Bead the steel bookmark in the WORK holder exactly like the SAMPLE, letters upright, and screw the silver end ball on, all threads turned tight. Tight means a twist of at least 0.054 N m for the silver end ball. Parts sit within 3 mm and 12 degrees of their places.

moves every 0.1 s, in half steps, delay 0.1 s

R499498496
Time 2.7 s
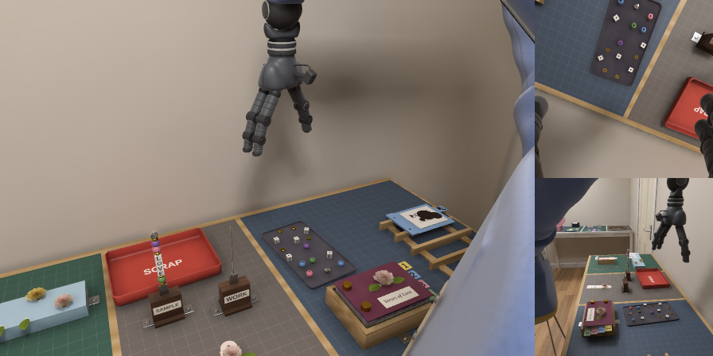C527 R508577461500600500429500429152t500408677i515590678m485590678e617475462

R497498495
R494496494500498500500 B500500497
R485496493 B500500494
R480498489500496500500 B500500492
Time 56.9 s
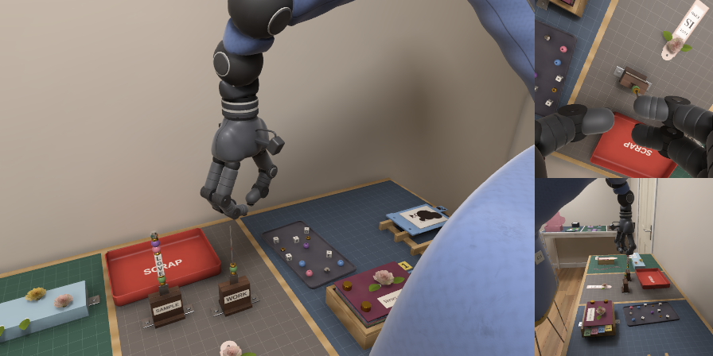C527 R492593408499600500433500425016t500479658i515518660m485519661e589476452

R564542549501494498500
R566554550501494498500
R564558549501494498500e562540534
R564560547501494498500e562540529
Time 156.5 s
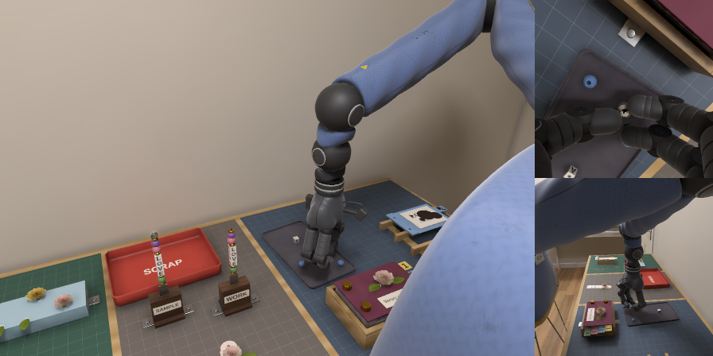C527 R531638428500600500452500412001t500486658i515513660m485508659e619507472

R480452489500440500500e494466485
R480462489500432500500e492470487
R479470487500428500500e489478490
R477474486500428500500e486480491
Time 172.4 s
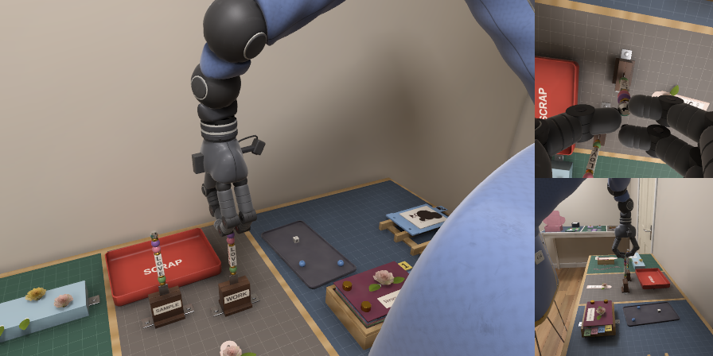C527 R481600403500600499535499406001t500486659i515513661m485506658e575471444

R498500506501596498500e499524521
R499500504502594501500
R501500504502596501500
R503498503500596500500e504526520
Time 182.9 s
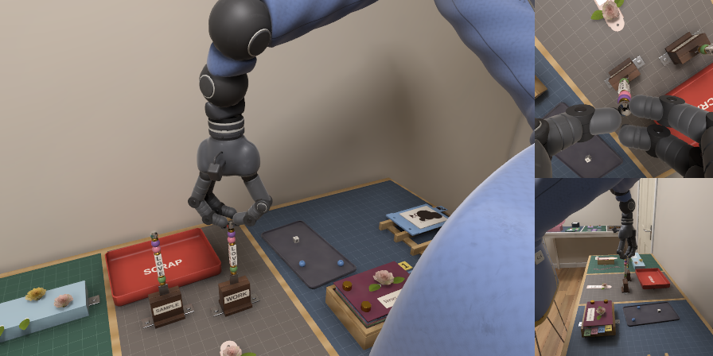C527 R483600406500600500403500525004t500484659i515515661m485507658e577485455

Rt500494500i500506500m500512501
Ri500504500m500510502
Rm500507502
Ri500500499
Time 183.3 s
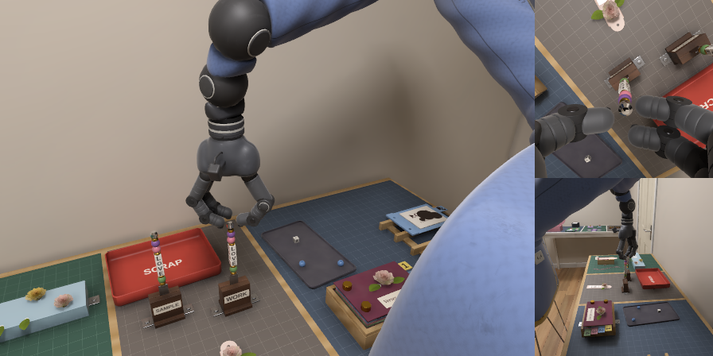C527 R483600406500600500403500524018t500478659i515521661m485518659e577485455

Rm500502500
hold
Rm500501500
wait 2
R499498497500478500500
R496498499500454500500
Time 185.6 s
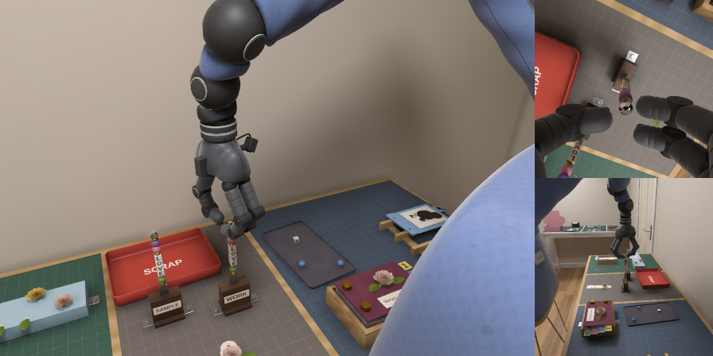C527 R481600402500600499583500444020t500478659i515520660m485520660e574466439

R506498494500402500500e504480482
R506496496499402502500e506478481
R505498497499402502500
R506498500500402500500
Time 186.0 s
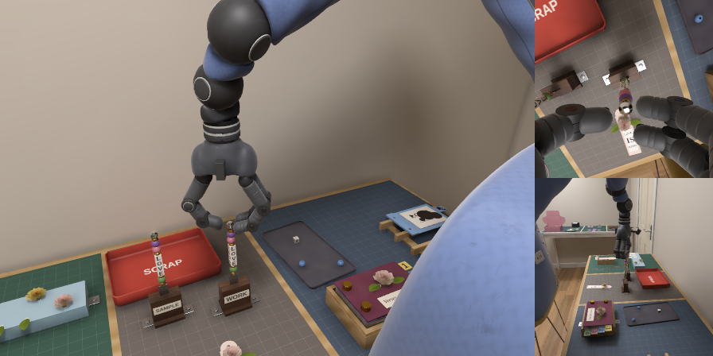C527 R482600401500600500599500515020t500478659i515520660m485520660e575461435

R506498500500402500500e505480480
R504498499500402500500
R504498501500404500500
R504498501500416500500e504484482
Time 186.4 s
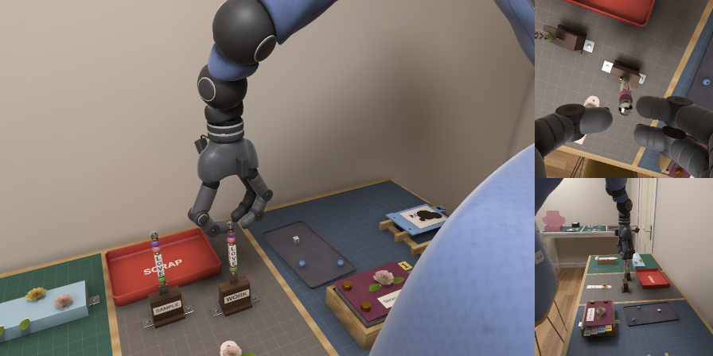C527 R484600402501600500563500578020t500478659i515520660m485520660e576457430

R504498501500434500500
R500498500500460500500
R499498497500484500500
hold
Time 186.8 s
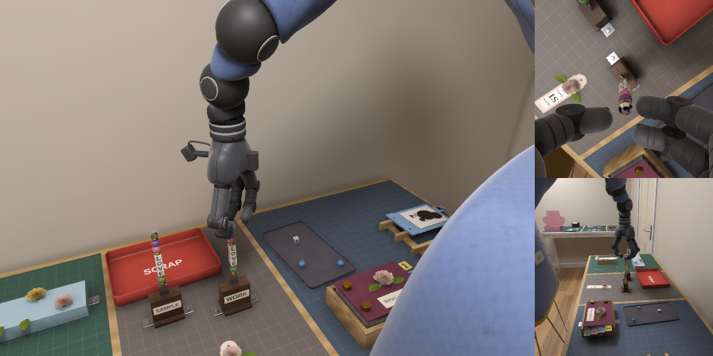C527 R484600403501600500526500597020t500478659i515520660m485520660e576455427

hold
R501498498
R500500500t500505499i500496500m500496500
Ri500495500m500495500
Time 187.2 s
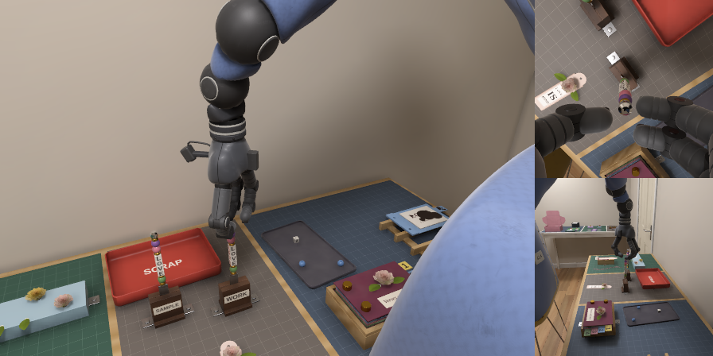C527 R484600403500600500526500597018t500479659i515520660m485520660e577455428

Rt500505500m500495500
Rt500503500i500495500m500495500
Rt500503500i500495500m500495500
Rt500503500i500495500m500495500
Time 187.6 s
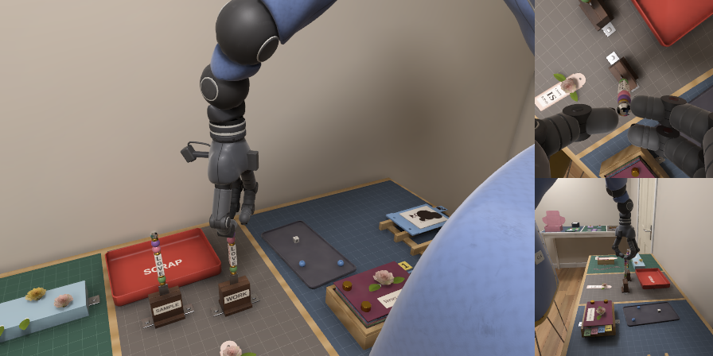C527 R484601403501600500526500597006t500484659i515513660m485513660e576455428

Rt500504500i500495500m500495500
Rt500499500i500500499m500495500
Rt500501499i500498499m500500499
Rt500503497i500496497m500500498
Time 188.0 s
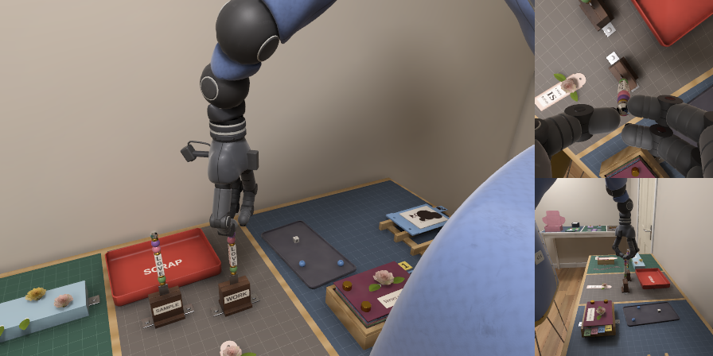C527 R484600403500600500526500597003t500485659i515512660m485509659e576455428

Rt500506497i500495498m500498498
hold
R499498496500502500500i500494497
R499498496500518500500t500507496i500493497m500498499
R497498495500540500500m500499500
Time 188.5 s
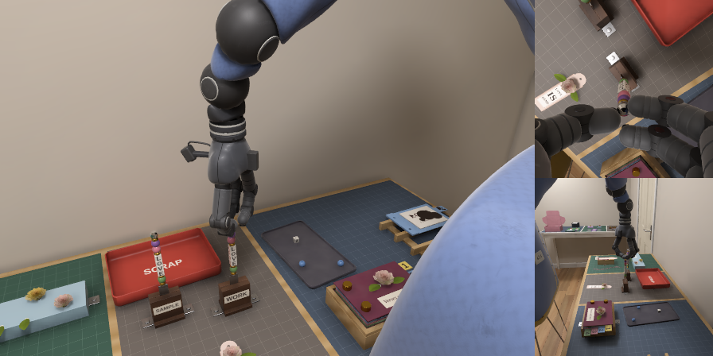C527 R484600403500600500531500595002t500485659i515513660m485506658e577456428

R496498492500566500500m500499500e499514516
R496498492500586500500
R494498492500594500500
R494500494501594498500e492522523
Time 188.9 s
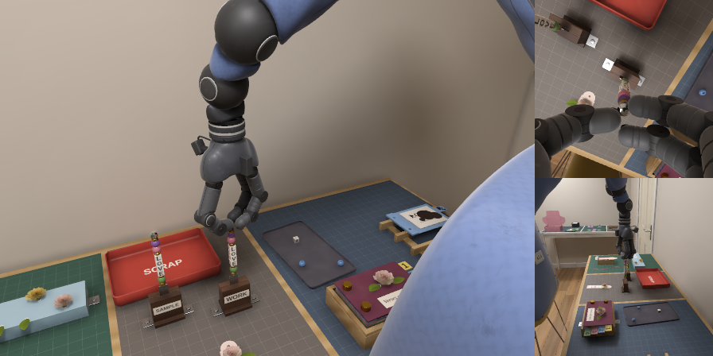C527 R484600402500600499579500562001t500485659i515513661m485505658e577459433

R493500496501594498500e492518516
R491498495502594501500e495522521
R492498497502596501500e495526526
R492500499500596500500e496526524
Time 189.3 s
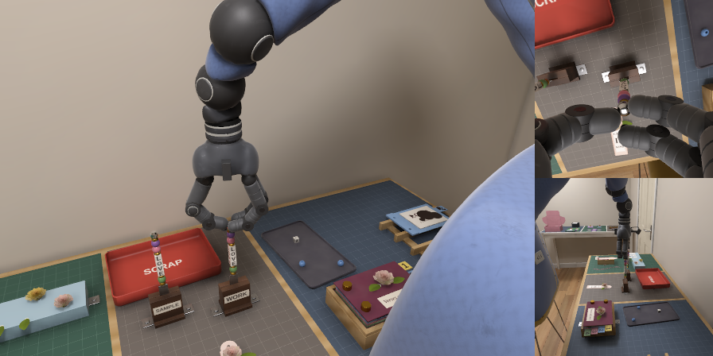C527 R482600402500600500600500495001t500486659i515513661m485505658e575463437

R492500499500594500500e496526524
R494498500501594498500e496526524
R494500500501594498500
R495500503500594500500e499524521
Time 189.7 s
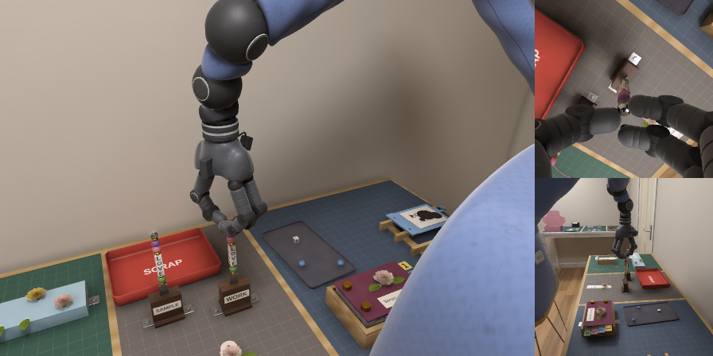C527 R481600402500600500572499431001t500486659i515513661m485505658e574469441

R497498503500594500500
R497498503500596500500
R497500503500594500500e499524521
R499500504501594498500
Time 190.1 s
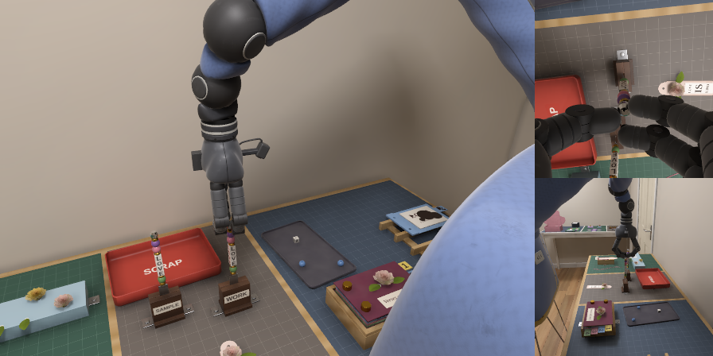C527 R480600404500600499509499400001t500486659i515513661m485505658e575474446

R501498504503594499500
R501498504503596499500e504524518
R503500503500596500500
R503500503500592500500e504522518
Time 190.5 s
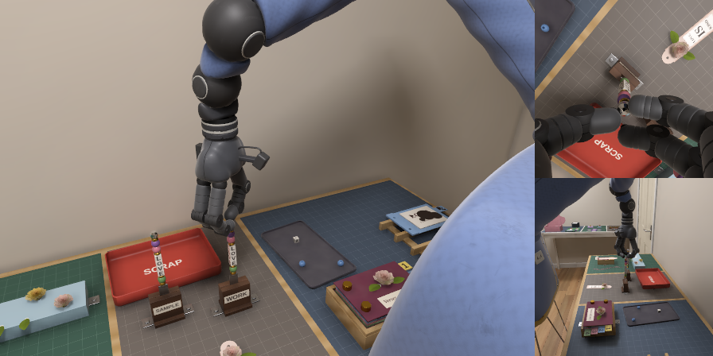C527 R481600405500600500441499419001t500486659i515513661m485505658e575479450

R504500501500574500500
R503500499501554498500
R501498498501528498500
hold
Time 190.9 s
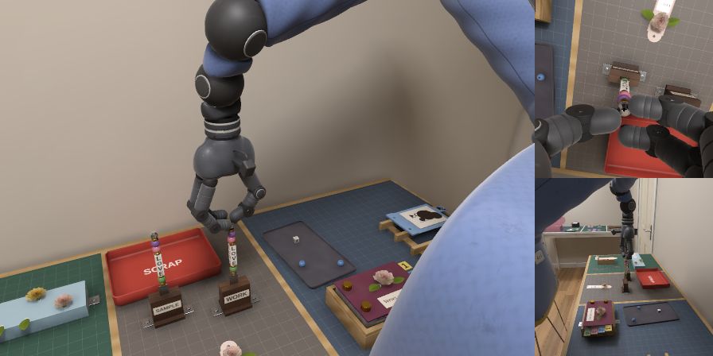C527 R481600406500600499414500450001t500486659i515513661m485505658e576481452

hold
R499500497502500501500t500507495i500490495m500499499
R499500497502502501500t500512492i500487493m500495497
R501498498500508500500t500515491i500484492m500493496
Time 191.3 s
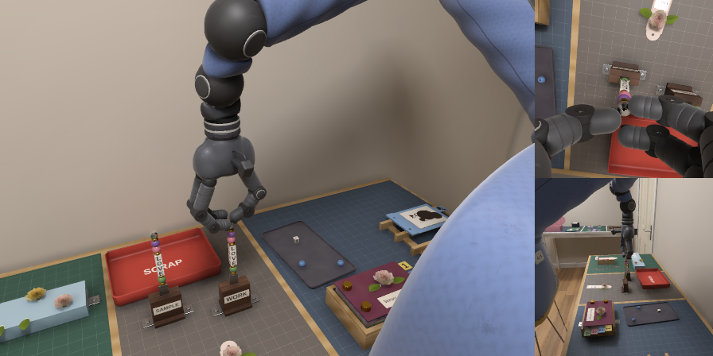C527 R481600405500600500413500450000t500486659i515513661m485504657e576481452

R500498500500514500500t500515490i500484491m500494497
R500500500500524500500t500515490i500483491m500496498
R501500498500532500500t500515490e501506504
R501500498500534500500
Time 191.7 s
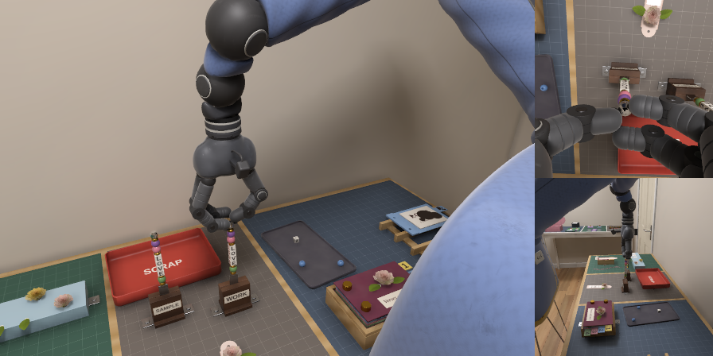C527 R482600406499600500406499465000t500487659i515514661m485500655e576482453

R501500498501534498500
R503500499501534498500
R501500498500534500500
R501500498500536500500
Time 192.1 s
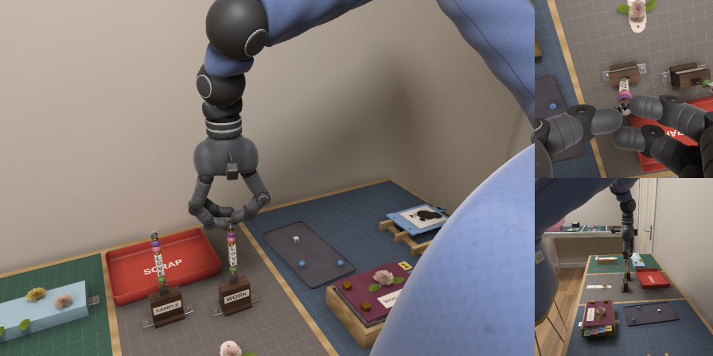C527 R482600406500600500401500489000t500487659i515514662m485500655e576484454

R503500499500536500500e501506503
R501500496503536499500t500513491m500498499
R501500496503534499500t500514490i500481489m500497498
R501500496500526500500
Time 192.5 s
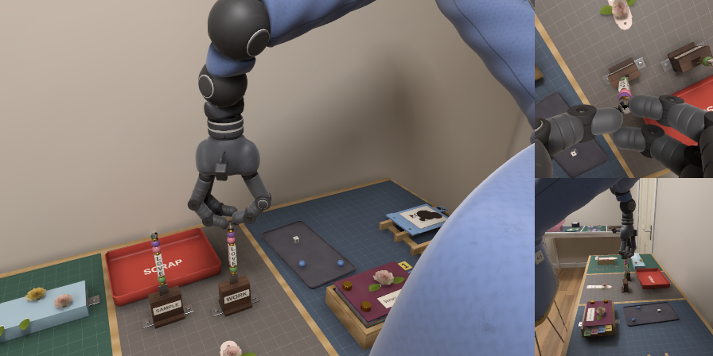C527 R483600406500600501401500516000t500487659i515514661m485500655e576484454

R501500496500518500500
R499500496500510500500
R499500496500504500500
hold
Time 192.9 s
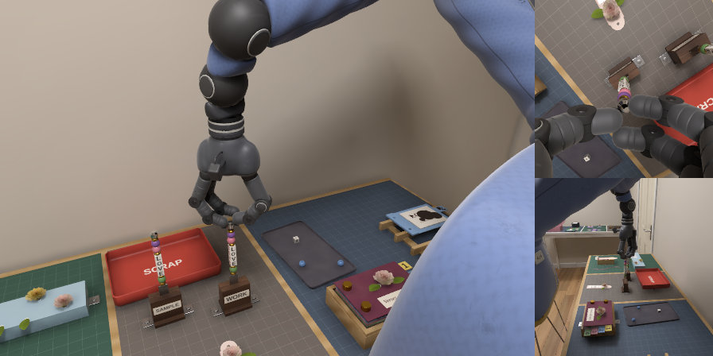C527 R483600406500600500403500524000t500487659i515514661m485500655e577485455

hold
Rt500507495i500490495m500498499
Rt500501500i500499500m500499500
Rt500498500i500501500m500502500
Rt500497500i500503500m500503500
Rt500496500i500505500m500504500
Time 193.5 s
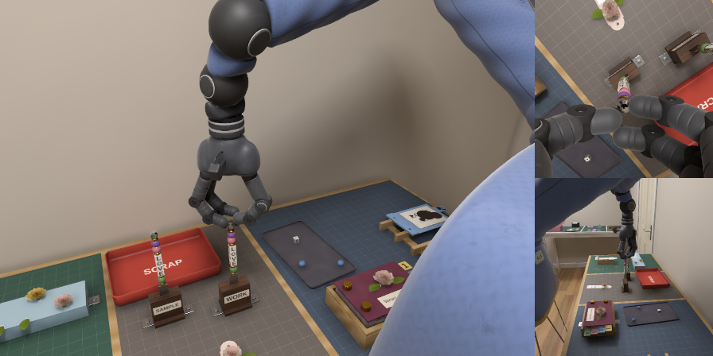C527 R483600406500600500403500524000t500485659i515514661m485502655e577485455

Rt500493500i500508500m500513502
Rt500492499i500507499m500516503
Ri500504499m500514503
Rt500498500m500509503
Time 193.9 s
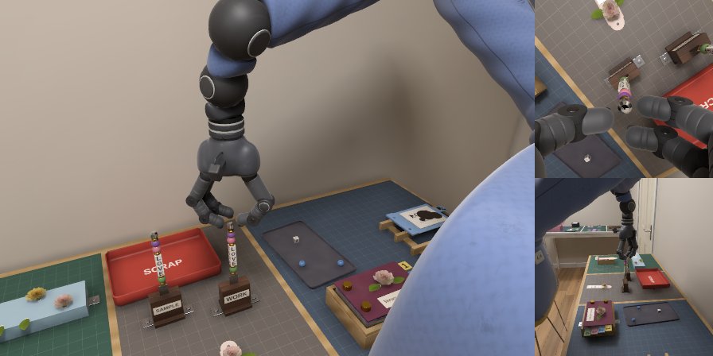C527 R483601406500600500403500524019t500477658i515522660m485517658e577485455

hold
Ri500499500
hold
R499490497t500493500i500507500m500508500
R499476497t500491500i500509500m500510500
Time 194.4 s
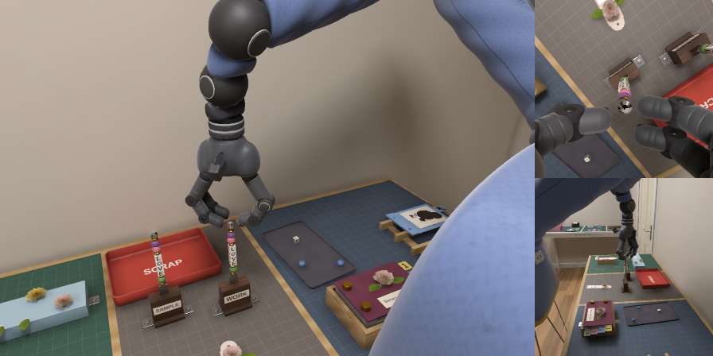C527 R483600406500600500403500524024t500476659i515523660m485522660e577485455

R499464496500498500500
R500456494500496500500e515476488
R503454492500492500500e516472484
R508456488500490500500e520466479
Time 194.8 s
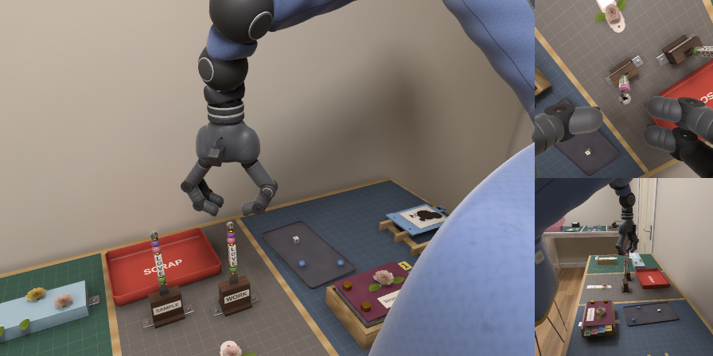C527 R483591405499600500402499521039t500468659i515530660m485531660e580480452

R513462481500488500500e523452470
R517466474500488500500e524452468
R521468469501486498500e522466478
R524470468498486499500e523482489
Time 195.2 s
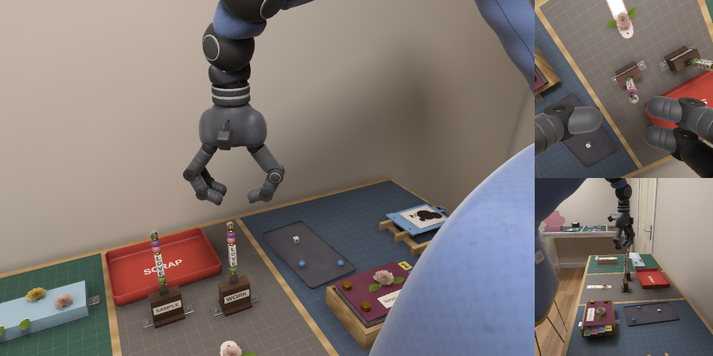C527 R487584400500600500401500511040t500468659i515530660m485531660e584470446

R522476472498488499500
R515484480
R507490485
hold
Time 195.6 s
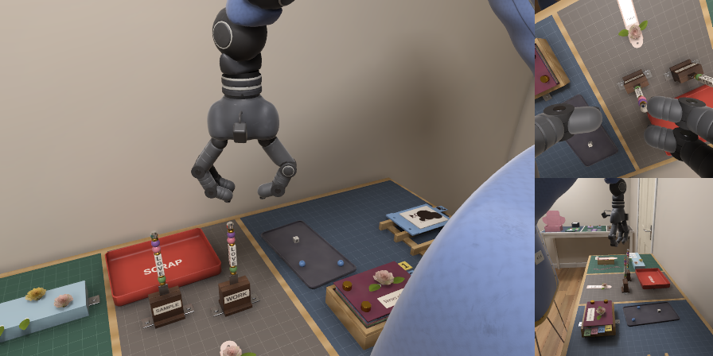C527 R491580396500600500400500506040t500468659i515530660m485531660e587468444

hold
hold
hold
hold
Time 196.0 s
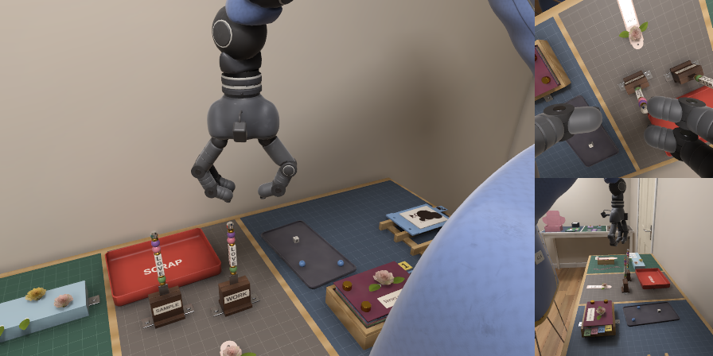C527 R491580396500600500400500506040t500468659i515530660m485531660e587468444

hold
hold
hold
hold
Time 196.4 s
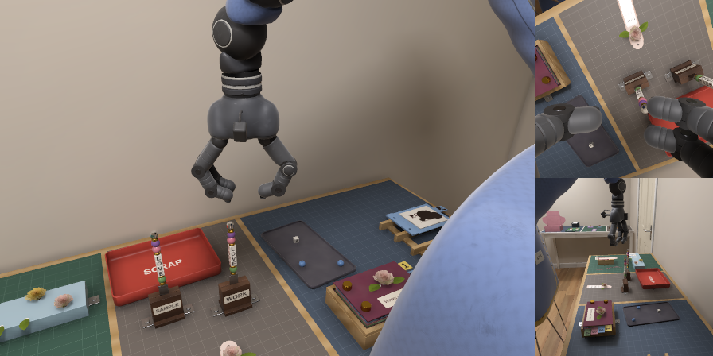C527 R491580396500600499400500506040t500468659i515530660m485531660e587468444

done
